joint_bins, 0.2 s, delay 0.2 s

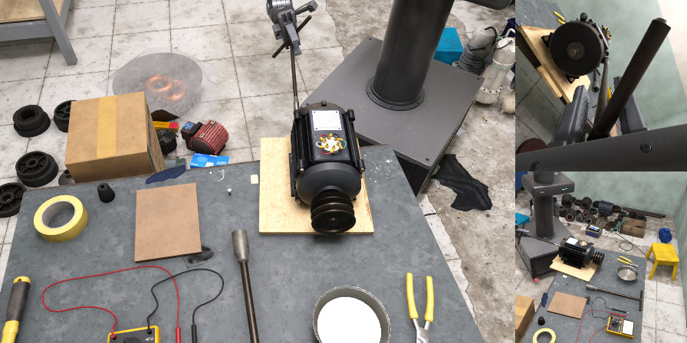R joints 88 92 10 97 46 79 -76, 295 -232 160, 69 72 4, 13 -19 97, 30. Camera 1180 293 871, -50 -38 -78, -59 81 -1

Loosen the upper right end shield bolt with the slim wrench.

135 126 134 133 123 113 81 0
